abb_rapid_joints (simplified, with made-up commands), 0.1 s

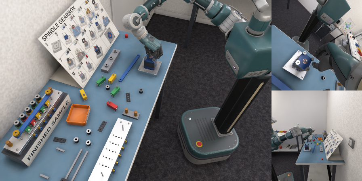R joints 120 31 -124 81 -28 96 61, 481 -114 131, -1 1 -100, -91 41 1, 20, tips 15 29 124, 24 65 126, 6 64 125, -10 41 66, -21 39 60. Torso joints 602. Base. Camera 713 699 915, -11 -60 -79, -99 17 0
MoveAbsJ [120.1,31.1,-124.5,80.8,-28.5,96.1,61.1], v10, fine, tool0;
g_MoveTo 20.0;
Set_thumb [14.6,29.4,124.3];
Set_index [23.9,64.6,125.6];
Set_middle [6.4,64.3,125.1];
Set_ring [-9.7,40.7,65.6];
Set_little [-21.4,38.7,59.8];
Set_torso [602.1];
Set_base [0.0,0.0,0.0];

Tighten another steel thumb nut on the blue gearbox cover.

MoveAbsJ [118.3,29.3,-124.1,73.6,-29.3,100.7,57.2], v300, fine, tool0;
Set_thumb [14.2,29.9,124.3];
Set_index [23.9,64.5,125.6];
Set_middle [6.1,64.5,124.9];
Set_ring [-9.7,40.7,65.1];
Set_little [-21.1,38.6,59.9];
Set_base [0.0,-0.1,0.0];
